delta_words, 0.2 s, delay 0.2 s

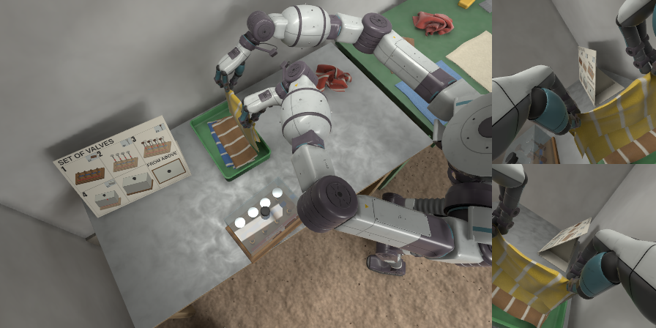R -134 1009 800, -21 97 -14, -83 -25 -50, 0, tips 21 46 154, 29 65 155, 5 62 154. L -53 1006 638, -31 94 -12, 88 33 34, 0, tips 21 -47 154, 27 -65 155, 7 -63 154. Base. Camera 1268, -6 91 42, 100 6 0

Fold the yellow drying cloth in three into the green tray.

R left 1 down 2 near 1 tipaway 0t503533486i499478490m501491495 L left 1 down 3 near 1 tipaway 0t504468487i502522490m500507496 B500500500
